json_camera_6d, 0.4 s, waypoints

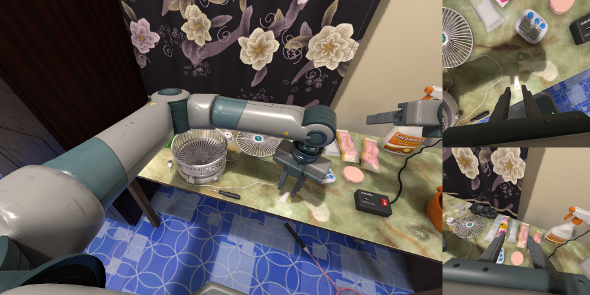R 432 -72 540, 3 -6 100, 100 3 -3, 60. L 202 126 627, 0 66 75, 80 45 -39, 30. Base. Head 17 48. Camera 614, 0 -66 -75
{"right": {"position": [0.432, -0.072, 0.540], "rotation": [0.032, -0.998, -0.058, 0.999, 0.034, -0.033], "gripper": 0.060}, "left": {"position": [0.202, 0.126, 0.627], "rotation": [0.595, -0.603, 0.532, 0.804, 0.447, -0.393], "gripper": 0.030}, "base": [0.000, 0.000, 0.000], "head": [0.303, 0.840]}

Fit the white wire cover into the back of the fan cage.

{"right": {"position": [0.431, -0.072, 0.540], "rotation": [0.031, -0.998, -0.058, 0.999, 0.033, -0.032], "gripper": 0.060}, "left": {"position": [0.210, 0.153, 0.668], "rotation": [0.604, -0.600, 0.525, 0.797, 0.449, -0.404], "gripper": 0.030}, "base": [0.000, 0.000, -0.001], "head": [0.303, 0.840]}
